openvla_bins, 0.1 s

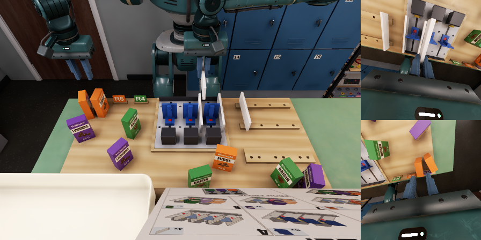R -301 -140 653, 1 64 77, -100 0 1, 26. L 67 -140 627, 2 64 77, -100 1 2, 7. Base. Camera 1447, -1 -65 -76

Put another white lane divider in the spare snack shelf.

128 128 128 128 128 128 60 110 131 130 128 128 128 1 128 128 128
